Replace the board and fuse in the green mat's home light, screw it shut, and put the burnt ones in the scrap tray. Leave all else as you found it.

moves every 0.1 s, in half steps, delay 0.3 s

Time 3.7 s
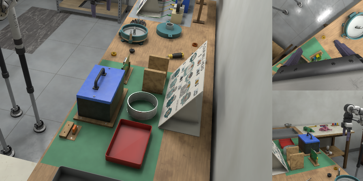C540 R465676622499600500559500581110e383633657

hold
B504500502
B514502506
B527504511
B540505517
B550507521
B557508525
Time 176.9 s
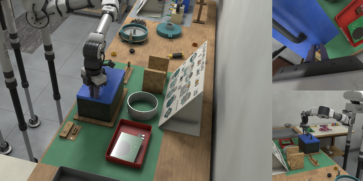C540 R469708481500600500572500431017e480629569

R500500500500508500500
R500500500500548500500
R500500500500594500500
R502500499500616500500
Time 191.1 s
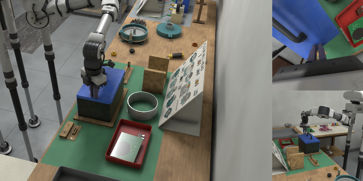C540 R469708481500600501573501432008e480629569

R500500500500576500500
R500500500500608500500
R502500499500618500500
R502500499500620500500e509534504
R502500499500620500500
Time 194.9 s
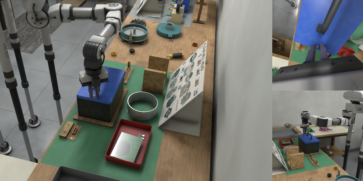C540 R469708481500600500587500549017e485651570

R500500500500380500500
R500500500500380500500
R500500500500380500500e499496498
R500500500500380500500
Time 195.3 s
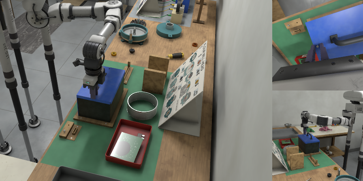C540 R469708481500600501517499599017e485648570

R500500500498380501500
R500500500500378500500
R500500500500378500500
R499500498500380500500
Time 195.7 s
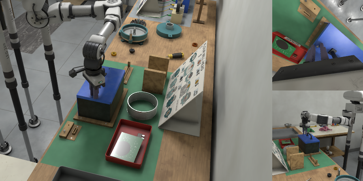C540 R469708481500600501434499575017e484646570

R500500500500380500500
R500500500499380498500
R500500500500380500500
R500500500500380500500
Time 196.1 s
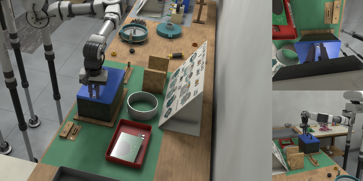C540 R469708481500600501400500494017e484642570

R500500500500380500500
R500500500500380500500e496484499
R500500500500380500500
R500500500500380500500
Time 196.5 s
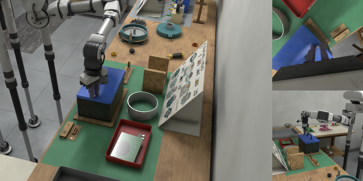C540 R469708481500600501442501419017e483637570

R500500500500380500500
R500500500500388500500
R500500500500430500500
R500500500500474500500
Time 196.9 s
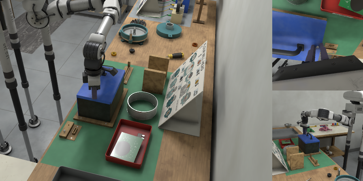C540 R470708481500600501527501404017e482633569

hold
hold
R500500500500500500483
hold
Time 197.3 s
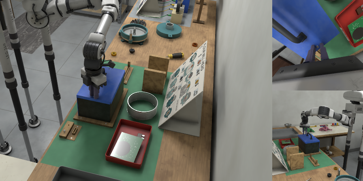C540 R469708481500600500573501431017e480629569

hold
hold
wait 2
R500500500500508500500
R500500500500550500500
